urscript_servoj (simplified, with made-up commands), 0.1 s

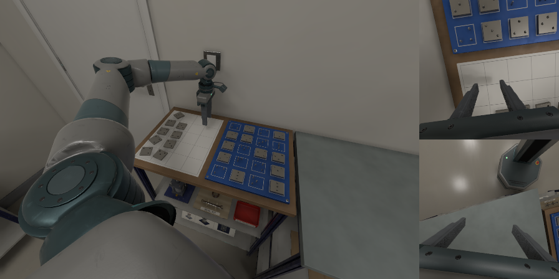R joints -30 135 29 114 123 -68 40, 519 -344 251, 0 0 -100, 0 100 0, 128. L joints 93 67 -100 88 -89 82 -44, 594 537 64, 0 0 -100, -90 -43 0, 58. Torso joints 730. Base. Head 44 44. Camera 114 57 579, 51 49 -70, 69 -72 0
right: servoj([-0.5316, 2.3603, 0.5089, 1.9828, 2.1450, -1.1792, 0.7037])
right: rq_move(0)
left: servoj([1.6181, 1.1751, -1.7489, 1.5345, -1.5501, 1.4306, -0.7683])
left: rq_move(139)
set_torso([0.730])
set_base([0.000, 0.000, 0.0000])
set_head([0.7627, 0.7745])

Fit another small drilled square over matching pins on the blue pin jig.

right: servoj([-0.5322, 2.3612, 0.5090, 1.9821, 2.1447, -1.1793, 0.7037])
left: servoj([1.6108, 1.2908, -1.7451, 1.5537, -1.5651, 1.4369, -0.8557])
